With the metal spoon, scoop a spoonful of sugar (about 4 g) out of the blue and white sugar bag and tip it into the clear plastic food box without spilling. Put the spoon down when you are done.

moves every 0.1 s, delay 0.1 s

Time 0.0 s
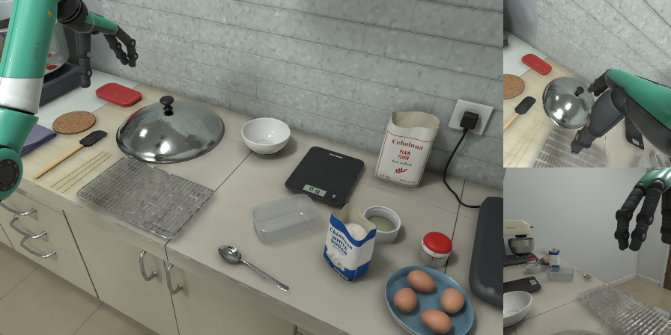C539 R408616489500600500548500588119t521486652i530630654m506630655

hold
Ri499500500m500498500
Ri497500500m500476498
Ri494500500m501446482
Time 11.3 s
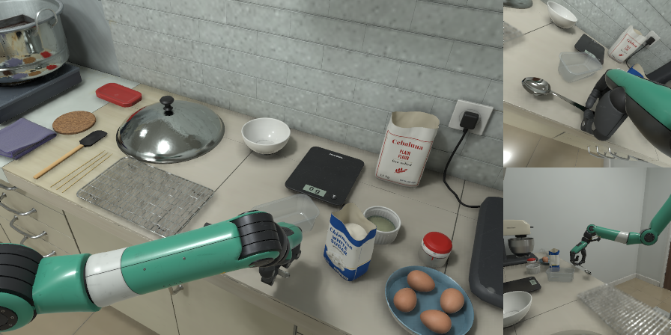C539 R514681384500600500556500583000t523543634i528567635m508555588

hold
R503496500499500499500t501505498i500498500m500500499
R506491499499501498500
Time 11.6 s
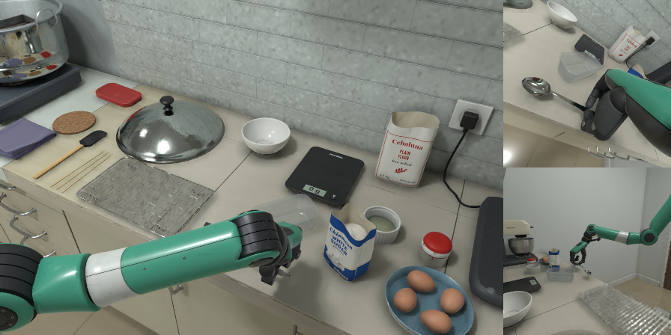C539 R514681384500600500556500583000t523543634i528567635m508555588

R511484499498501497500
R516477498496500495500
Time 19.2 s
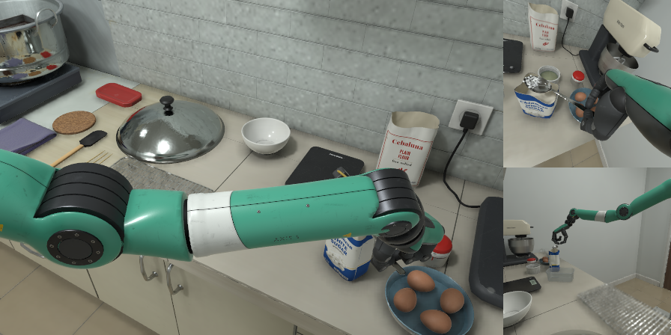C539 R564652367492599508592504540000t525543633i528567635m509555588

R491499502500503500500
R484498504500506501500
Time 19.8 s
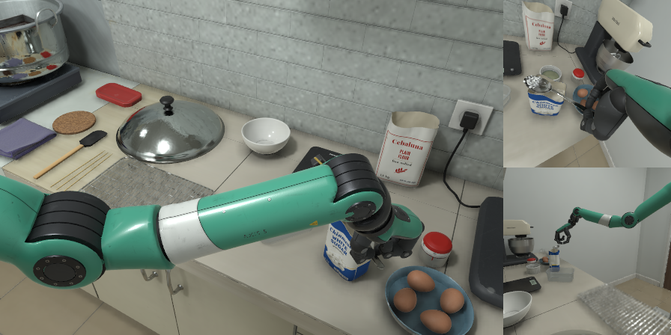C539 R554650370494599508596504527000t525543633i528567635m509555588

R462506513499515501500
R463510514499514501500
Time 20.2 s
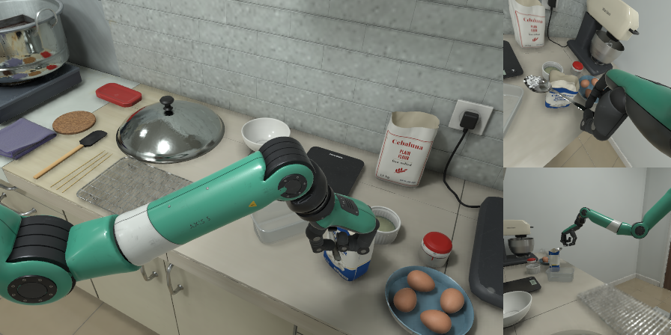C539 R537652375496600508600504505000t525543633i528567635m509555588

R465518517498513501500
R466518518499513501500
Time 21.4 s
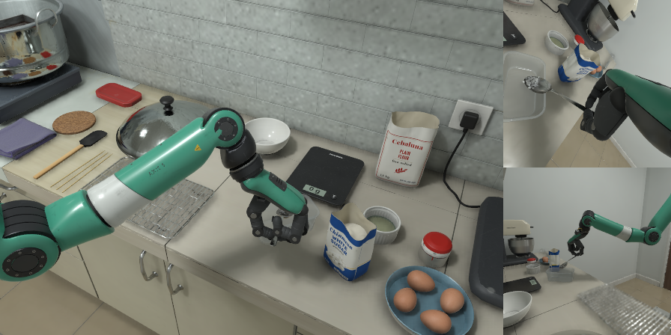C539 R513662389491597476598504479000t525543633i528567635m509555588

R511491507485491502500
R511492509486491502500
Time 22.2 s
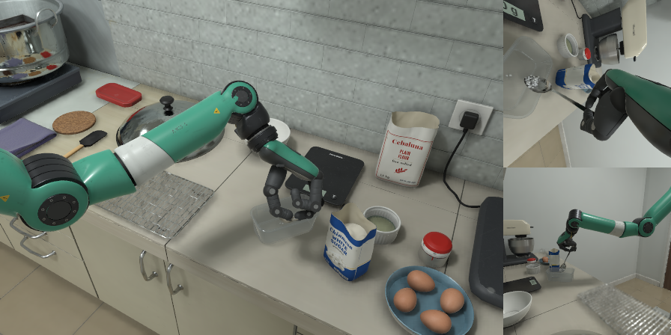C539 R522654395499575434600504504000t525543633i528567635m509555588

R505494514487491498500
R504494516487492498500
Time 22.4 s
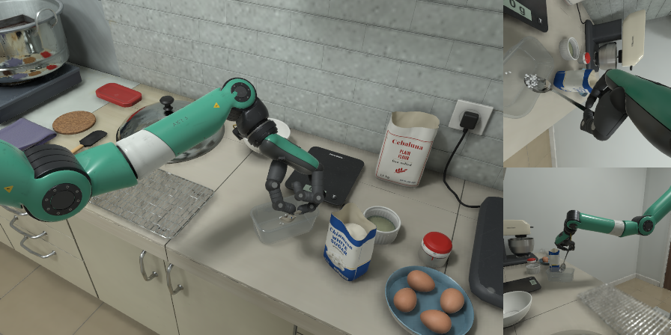C539 R524652398504569428599505510000t525543633i528567635m509555588

R503495517487492497500
R502497516487491497500
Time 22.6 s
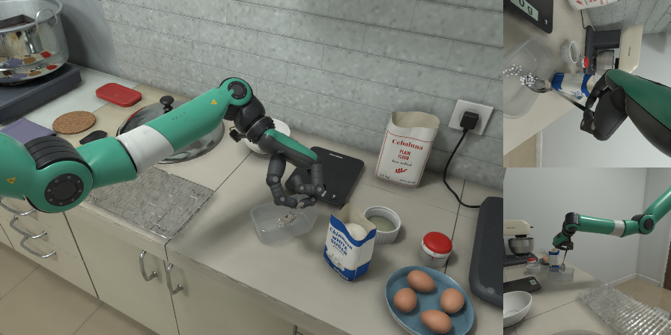C539 R525650401510561421599504516000t525543633i528567635m509555588

R501498517487491497500
R500499514489493497500
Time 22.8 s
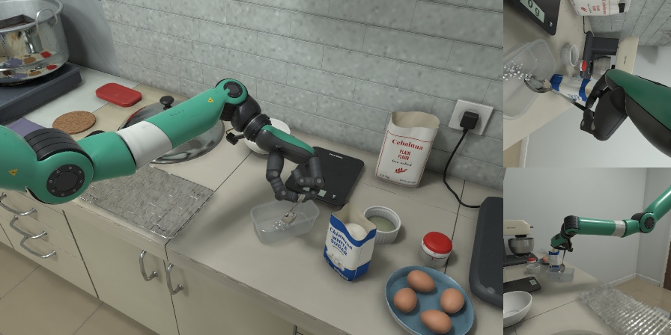C539 R526649405517552416598504522000t525543633i528567635m509555588

R499499512491495498500
R500500508494496499500
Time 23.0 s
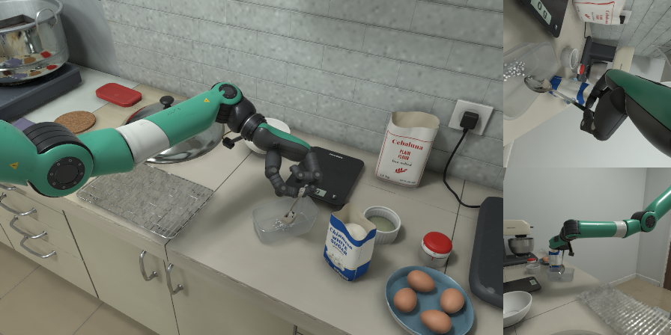C539 R526648408522544413596504527000t525543633i528567635m509555588

R500500506497497499500
hold
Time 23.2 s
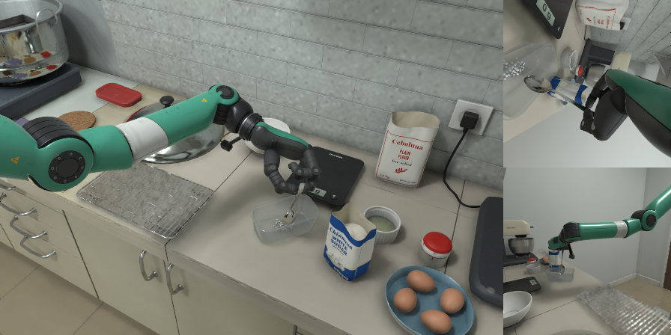C539 R526648410525539411596504529000t525543633i528567635m509555588

hold
R500500500500500500500
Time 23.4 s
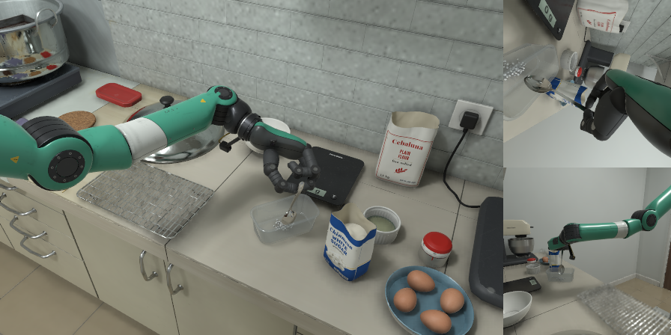C539 R526648410527538411595504530000t525543633i528567635m509555588

hold
hold
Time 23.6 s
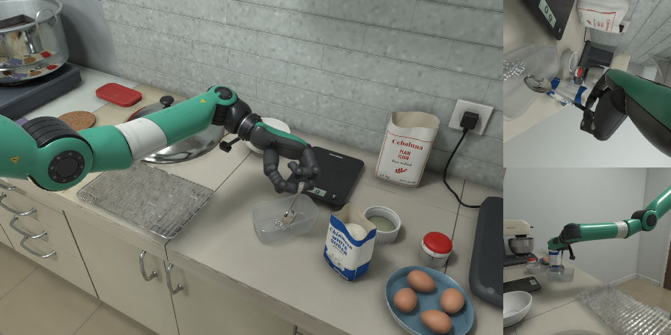C539 R526648410527538411595504530000t525543633i528567635m509555588

R500496497502501500500
R500493494504502501500
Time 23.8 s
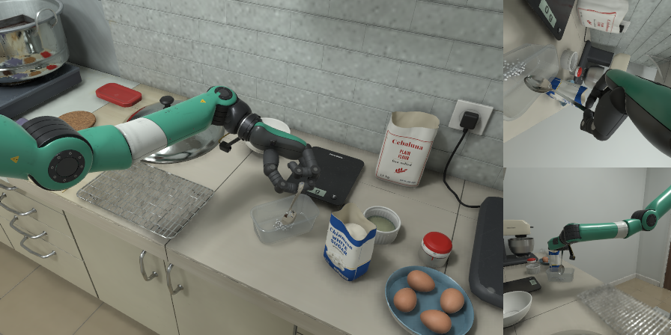C539 R526648410527538411595504530000t525543633i528567635m509555588

R500489489507504502500
R501484486510507503500
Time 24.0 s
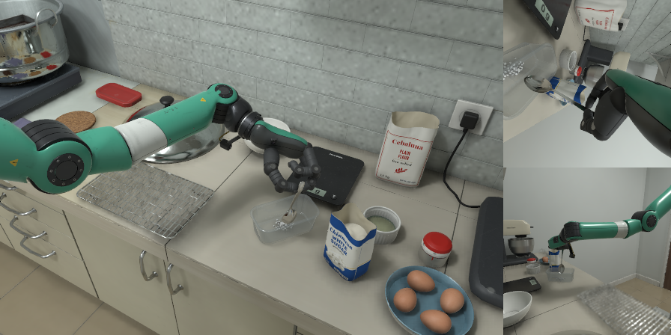C539 R526647409525541412596504529000t525543633i528567635m509555588

R500482482513508504500
R499483479515506504500
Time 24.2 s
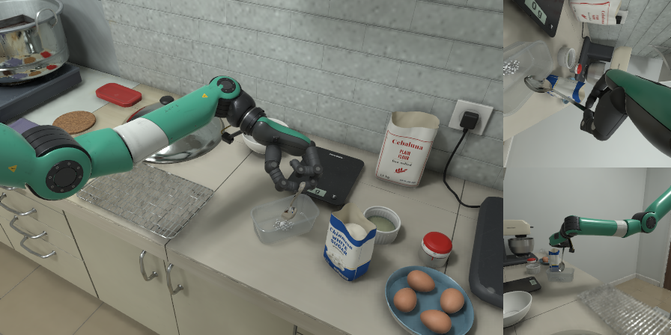C539 R526644406520548414597504525000t525543633i528567635m509555588

R497490478515502505500
R496498478515498507500
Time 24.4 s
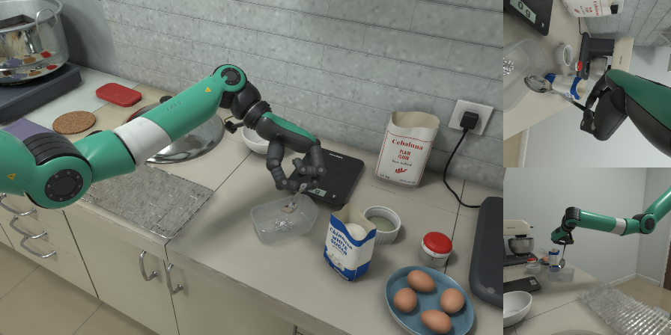C539 R526640402514558420598504521000t525543633i528567635m509555588

R495506478515493508500
R495512478515489508500
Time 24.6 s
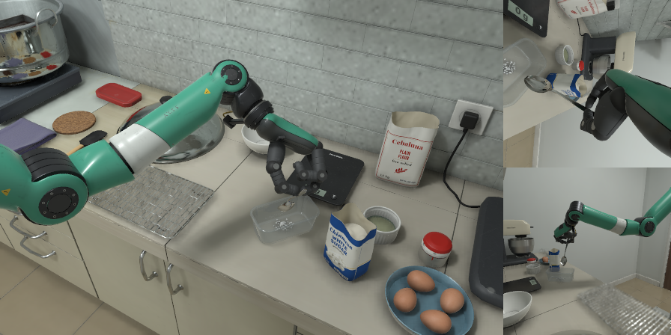C539 R525640397512568428597507523000t525543633i528567635m509555588

R495516479514488508500
R495518481514487508500
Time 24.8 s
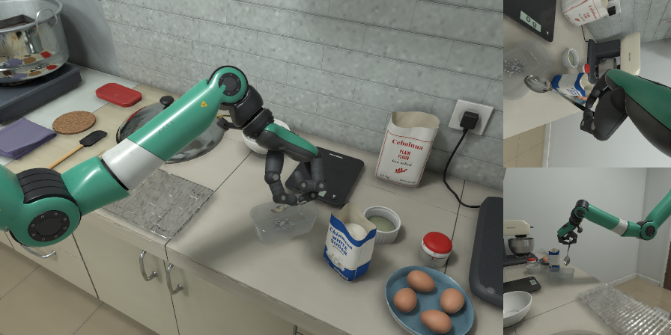C539 R523643393514577437594510533000t525543633i528567635m509555588

R495520484515487509500
R495521486515487509500
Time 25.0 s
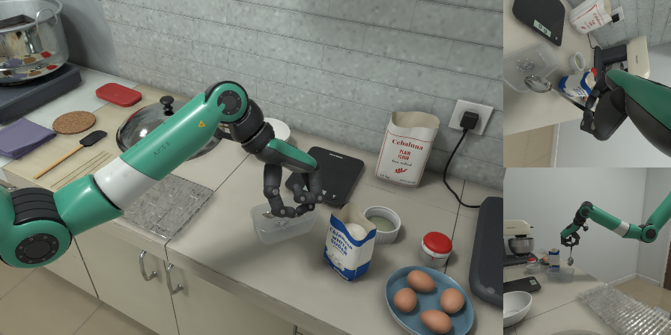C539 R522647389515583447589511543000t525543633i528567635m509555588

R494521488515486508500
R493522489515486508500
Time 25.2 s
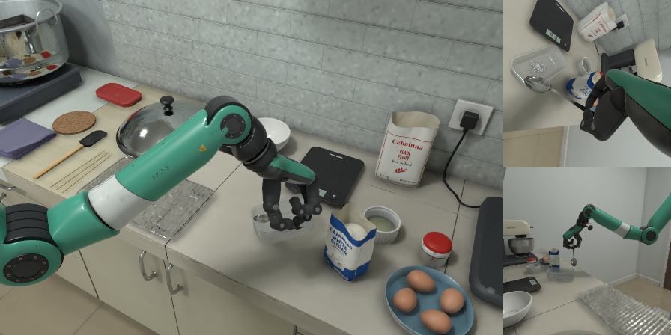C539 R521652387514590458584512554000t525543633i528567635m509555588

R493525492515487509500
R493528494515488508500
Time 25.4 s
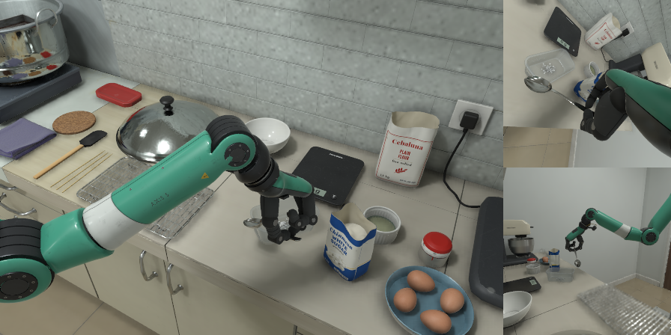C539 R519657385512595470576510564000t525543633i528567635m509555588

R492533496514488508500
R492537498513489507500
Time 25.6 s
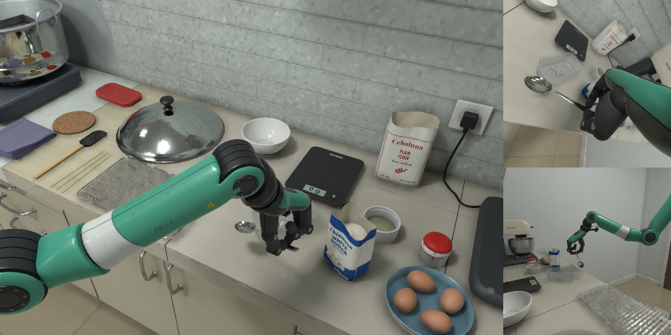C539 R518663384509598481569507572000t525543633i528567635m509555588

R494539499511491506500
R495539499508494504500
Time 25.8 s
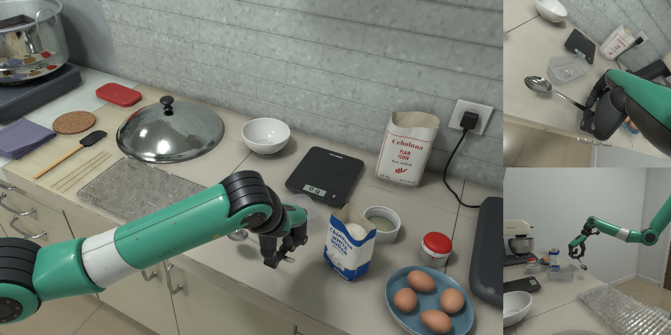C539 R516671384505600491562504578000t525543633i528567635m509555588

R496533500505496503500
R497526500
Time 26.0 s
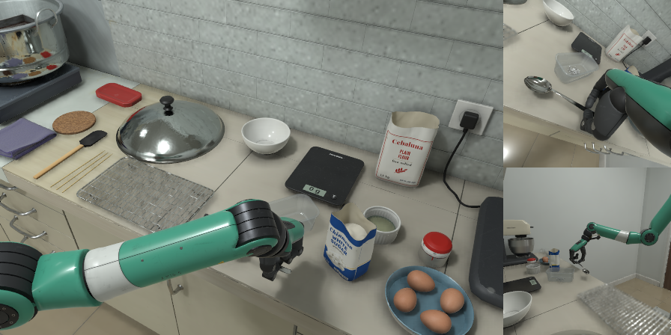C539 R515678384502600497559502581000t525543633i528567635m509555588

R499520500
R500516500501500500500
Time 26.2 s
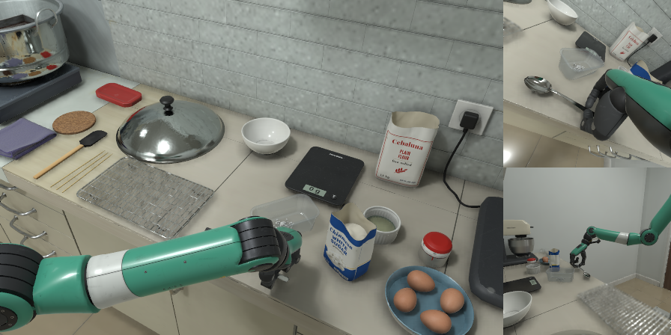C539 R514686384500600500556500583000t525543633i528567635m509555588

R500511500
R500508500
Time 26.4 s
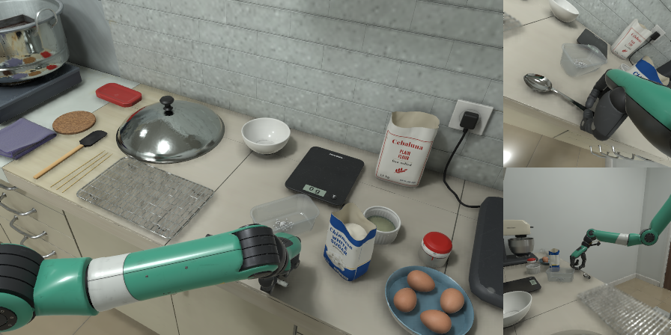C539 R514690384500600500556500583000t525543633i528567635m509555588

R499506500
R500504500
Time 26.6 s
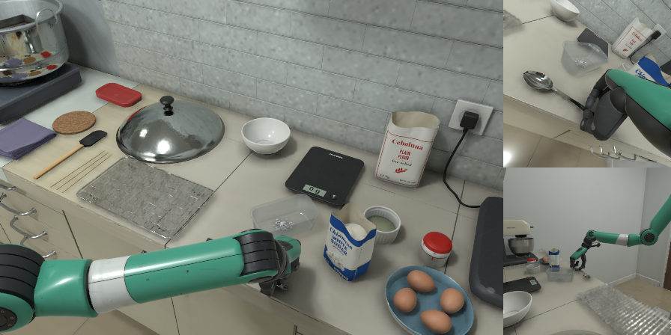C539 R514691384500600501556500583000t525543634i528567635m509555588

hold
hold
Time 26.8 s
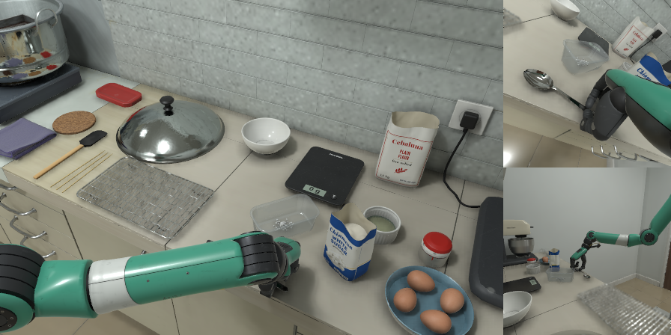C539 R514692384500600501556500583000t525543634i528567635m509555588

hold
Rt500502499i500498499
Rt500499500i500499500
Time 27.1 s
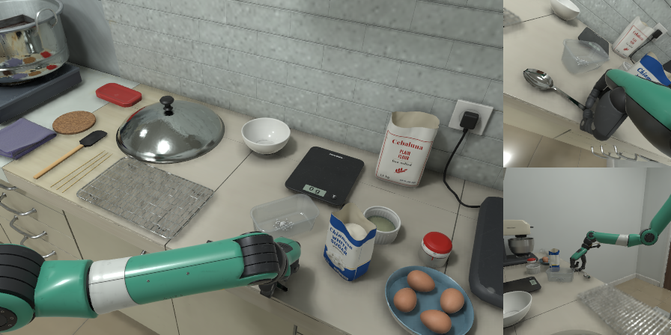C539 R514692384500600501556500583000t525543634i528567635m509555588

Ri500501500
Rt500498500i500502500
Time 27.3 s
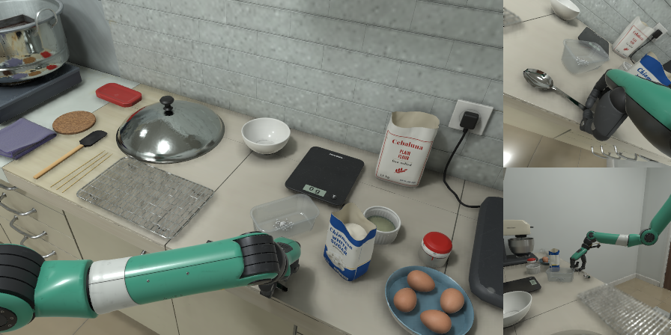C539 R514692384500600501556500583000t525542634i528567635m509555588

Rt500498500i500503500
R500500500t500497500i500504500
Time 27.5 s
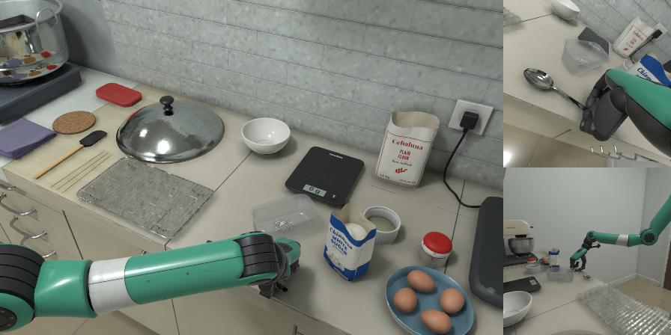C539 R514692384500600500556500583000t525541634i528568635m509555588

Rt500492500i499511500m500500502
Rt500488501i498515500m500500504
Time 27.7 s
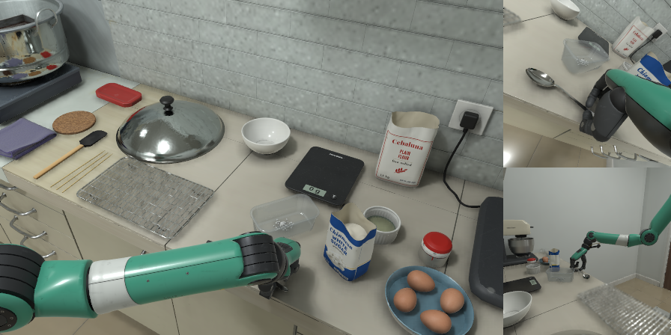C539 R514693384500600500556500583003t525540634i528571635m509555588

Rt499492501m500500504
Rt499497499m500500503
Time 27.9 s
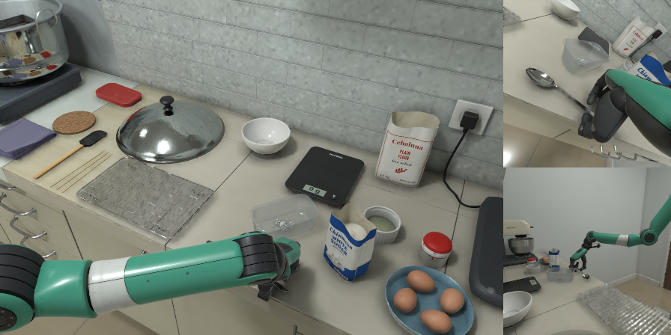C539 R514693384500600500556500583015t525532634i527581635m509554590

Rt499501499i499502500
Rm500500501
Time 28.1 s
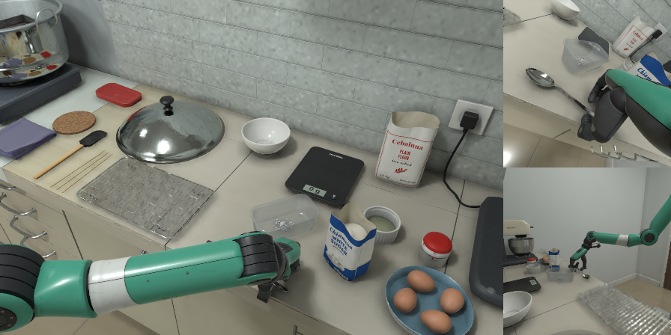C539 R514693384500600500556500583018t524532633i526585635m508554592

R500499500
R500497500
R500492500t500495500i499505500
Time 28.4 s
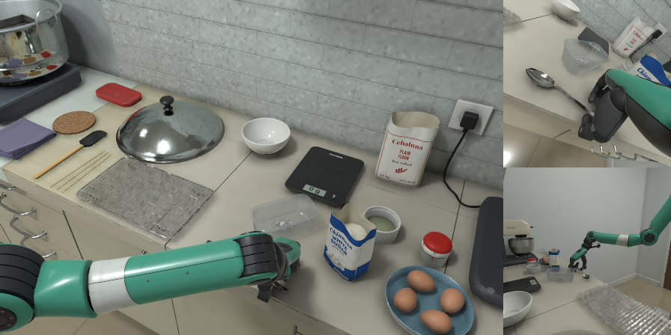C539 R514692384500600500556500583018t524532633i525585635m508554592

R500485500
R500478500t500495500i499505500
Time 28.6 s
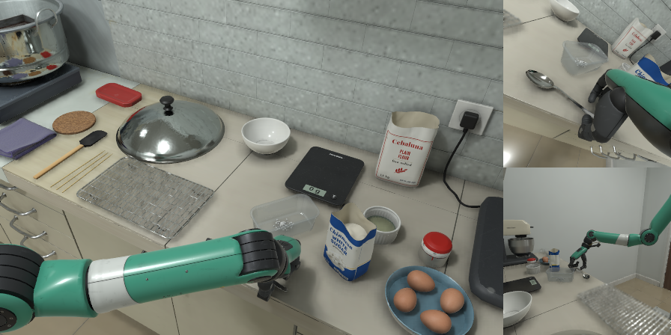C539 R514690384500600500556500583021t524530633i525587635m508554593

R500470500t500494503i499506503
R500463500t500495502i499504502
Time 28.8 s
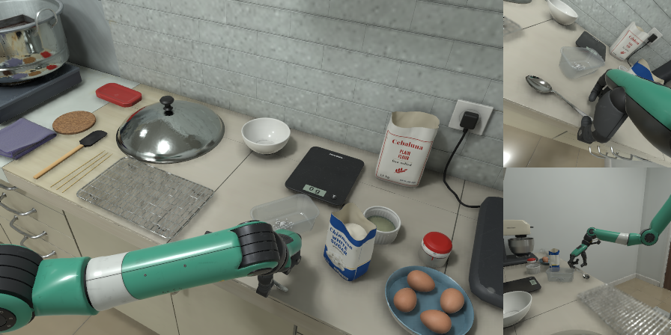C539 R514684384500600500556499583025t524527633i525590635m508554593

R500459500t497493509i498507509
R500461500t497495507
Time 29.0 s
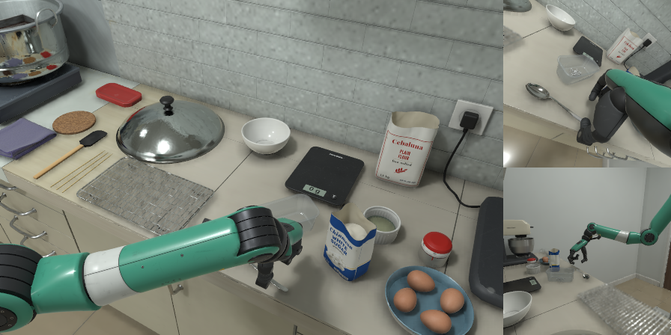C539 R514676384501600501556499583031t524523635i524594638m508554593

R500465500t497497505
R501473501t500499502
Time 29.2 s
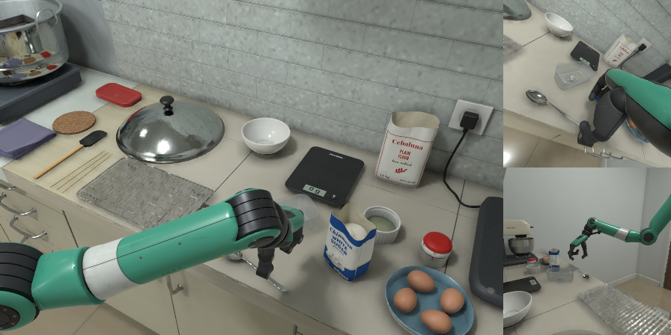C539 R514667384501600500556499583037t521519642i522598644m508554593

R501482501t500499501
R500490500
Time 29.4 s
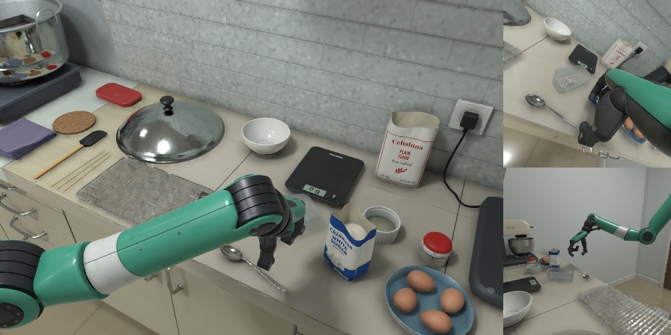C539 R514662384501600500556499583037t521519642i522598645m508554593

Rt501499501
hold
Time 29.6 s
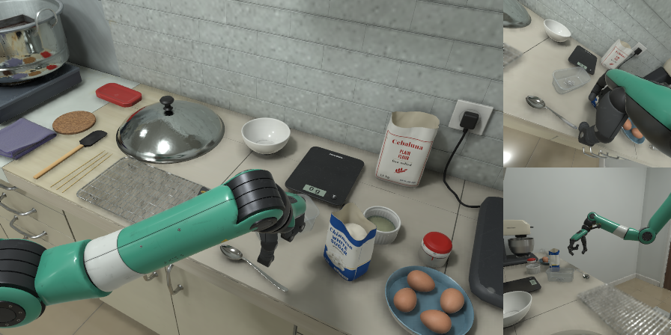C539 R514660384500600500556500583038t521518643i522598645m508554593

Rt501500500
hold
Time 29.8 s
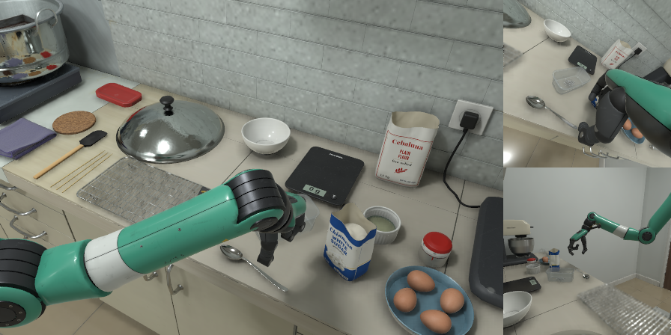C539 R514660384500600500556500583038t522518644i522598645m508554593

hold
hold
